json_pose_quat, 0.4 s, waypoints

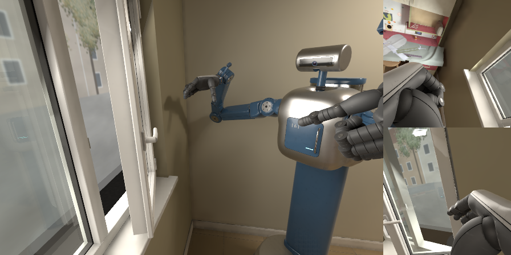R 532 -405 1550, 62 49 -61, 74 -62 26, 136, tips 21 -15 175, 30 148 177, 6 149 178, -18 150 173, -40 147 146. L 734 283 1535, 38 -71 -59, -68 -65 35, 53, tips 21 15 175, 29 -60 90, 8 -57 91, -14 -54 83, -31 -53 77. Camera 1160 446 1697, -52 -80 -30, -83 56 -4
{"right": {"position": [0.532, -0.405, 1.550], "rotation": [0.076, -0.787, -0.431, -0.435], "gripper": 0.136, "thumb": [0.021, -0.015, 0.175], "index": [0.030, 0.148, 0.177], "middle": [0.006, 0.149, 0.178], "ring": [-0.018, 0.150, 0.173], "little": [-0.040, 0.147, 0.146]}, "left": {"position": [0.734, 0.283, 1.535], "rotation": [0.314, 0.847, -0.280, 0.326], "gripper": 0.053, "thumb": [0.021, 0.015, 0.175], "index": [0.029, -0.060, 0.090], "middle": [0.008, -0.057, 0.091], "ring": [-0.014, -0.054, 0.083], "little": [-0.031, -0.053, 0.077]}}

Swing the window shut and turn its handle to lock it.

{"right": {"position": [0.532, -0.406, 1.549]}, "left": {"position": [0.763, 0.165, 1.518], "rotation": [0.174, 0.803, -0.419, 0.387], "gripper": 0.052, "thumb": [0.022, 0.015, 0.175], "middle": [0.008, -0.058, 0.091], "little": [-0.031, -0.054, 0.077]}}
